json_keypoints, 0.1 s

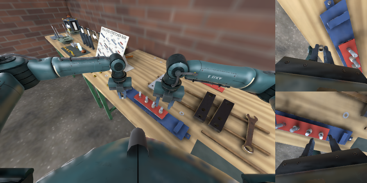R 369 -121 94, 0 0 -100, -28 -96 0, 47. L 458 87 58, 0 0 -100, 6 -100 0, 17. Base. Head 0 46. Camera 110 1 455, 70 0 -72, 0 -100 0
{"right": {"points": [368.7, -121.1, 214.3, 378.3, -88.9, 94.4, 359.9, -152.8, 94.2]}, "left": {"points": [457.5, 86.8, 177.8, 458.7, 68.0, 57.8, 456.7, 105.4, 57.8]}, "base": [0.0, 0.0, 0.000], "head": [0.002, 0.801]}

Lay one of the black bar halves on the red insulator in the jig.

{"right": {"points": [368.6, -147.5, 240.3, 383.1, -105.4, 120.4, 355.0, -189.3, 120.2]}, "left": {"points": [456.3, 52.2, 206.3, 456.8, 41.9, 86.3, 455.7, 62.4, 86.3]}}
